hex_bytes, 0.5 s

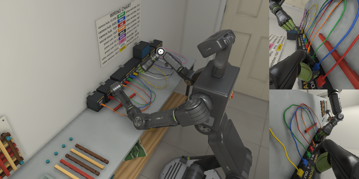R 32 962 1426, -56 76 34, -49 3 -87, 15, tips 15 26 124, 16 68 125, 6 43 74, -10 40 66, -21 39 60. L -151 1020 1244, -51 79 34, -56 -1 -83, 6, tips 16 -32 124, 17 -61 126, 7 -45 62, -10 -43 56, -22 -42 51. Base. Camera 1911, -1 62 78, 100 1 0

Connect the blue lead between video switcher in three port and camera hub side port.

800800800800800800D868008008008008008008008008008008008008008008007BF7FD824800800800FFF800800800800800800800800800800800800800800800800800800
